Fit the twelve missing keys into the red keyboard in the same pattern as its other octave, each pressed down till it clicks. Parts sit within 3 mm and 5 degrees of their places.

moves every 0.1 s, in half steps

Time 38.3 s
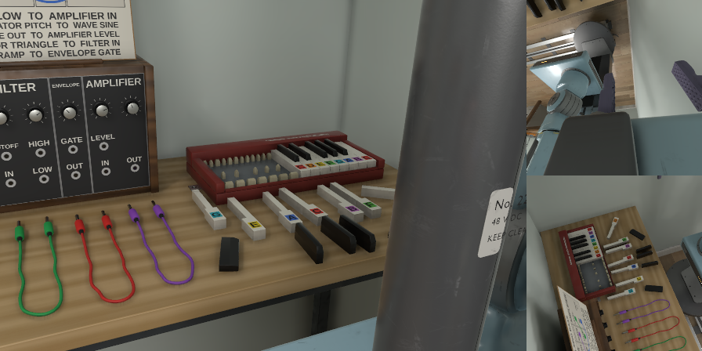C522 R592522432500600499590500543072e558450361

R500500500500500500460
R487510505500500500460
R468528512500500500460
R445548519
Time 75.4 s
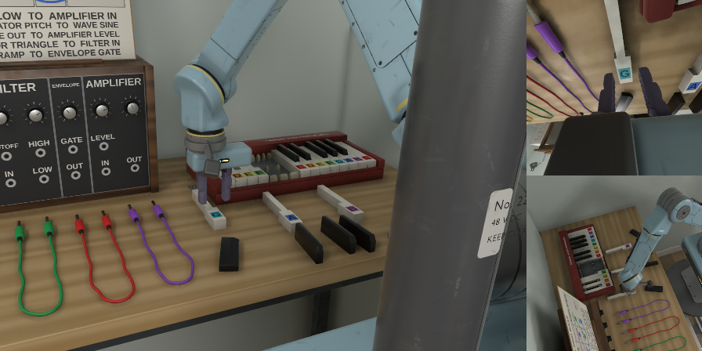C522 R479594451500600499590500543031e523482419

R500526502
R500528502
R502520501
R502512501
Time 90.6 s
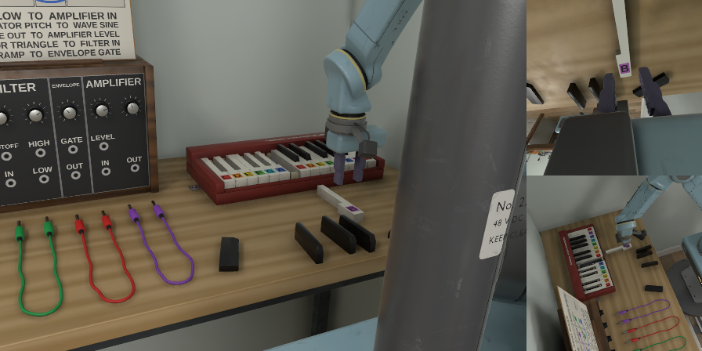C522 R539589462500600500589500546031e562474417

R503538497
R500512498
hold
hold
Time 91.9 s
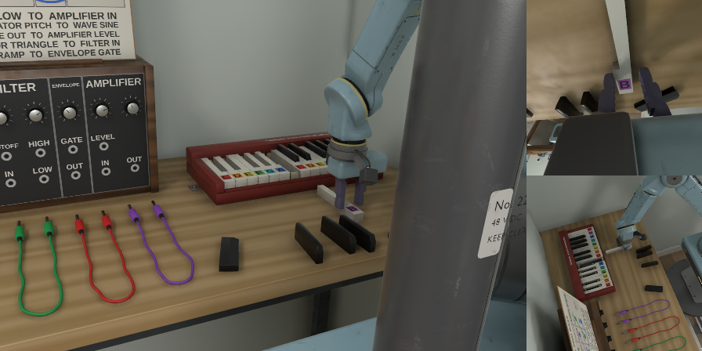C522 R540600462500600499589500546031e560480423

hold
hold
R500500500500500500469
hold
hold
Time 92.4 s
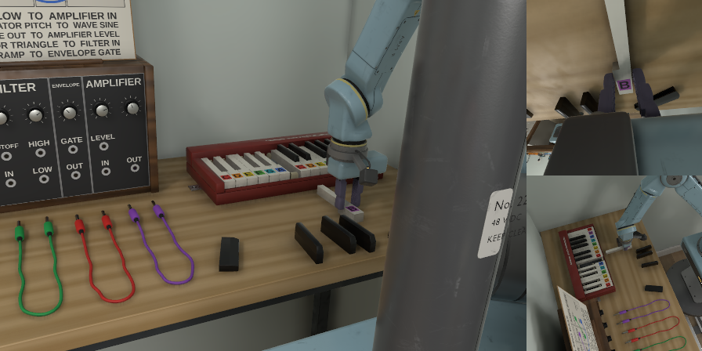C522 R540600462500600499589500545022e560480423

hold
hold
hold
R500488500
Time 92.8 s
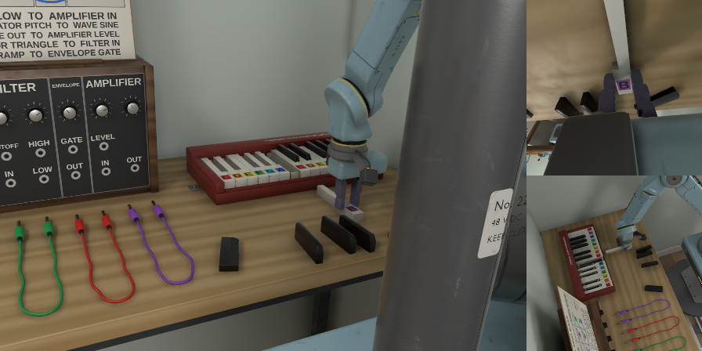C522 R540600462500600499589500545021e560480423

R500466500
R497440503
R490418511
R473428531
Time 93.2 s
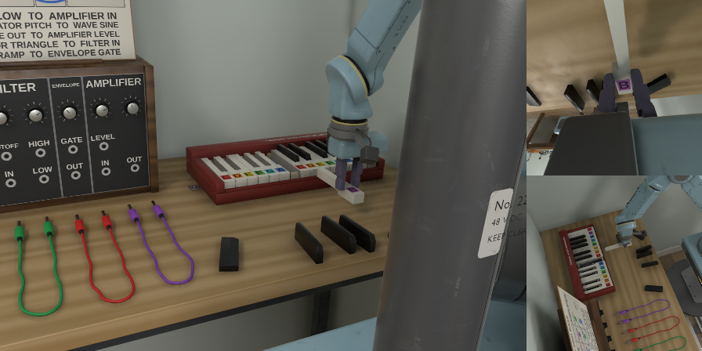C522 R539588463500600499589500545021e561474416

R451462559
R435492579e474538545
R428500585
R429500583
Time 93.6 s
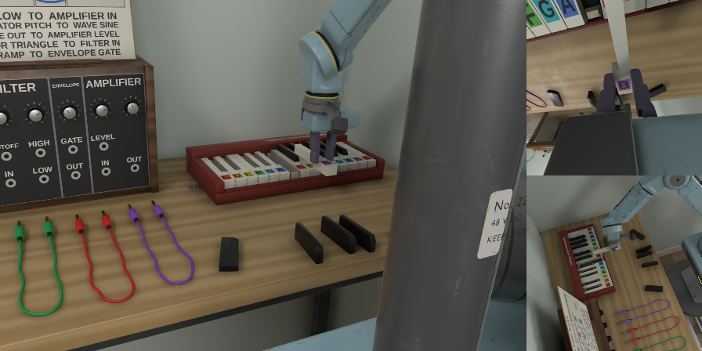C522 R526583478500600499589500545021e556480423

R433502580502502500500
R446508566
R462516546
R479518526
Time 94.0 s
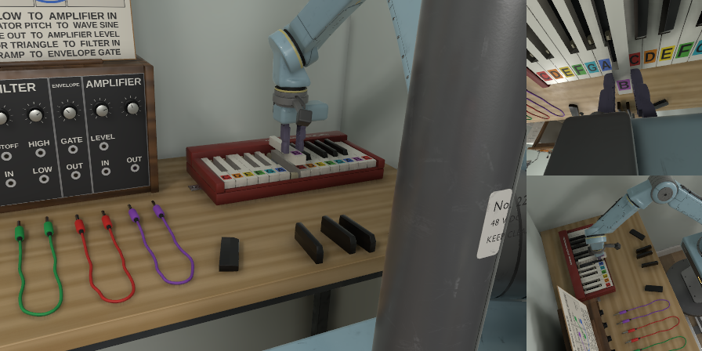C522 R515585492501600499590500545021e547490432

hold
hold
hold
R500500500
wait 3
